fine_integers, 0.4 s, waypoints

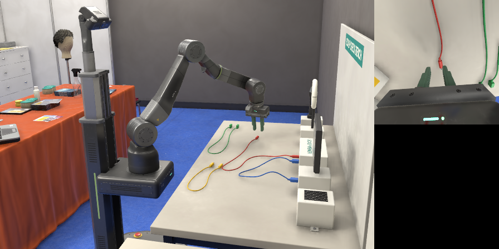R 558 349 865, 6 18 -98, -96 29 0, 30. Base. Camera 712 -1619 1472, -25 93 -28, 97 25 -3
55812,34913,86484,-17783,23929,1669,2952,0,0,0

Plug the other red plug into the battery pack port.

54988,36493,86396,-18565,23350,1816,2952,2,-6,-2
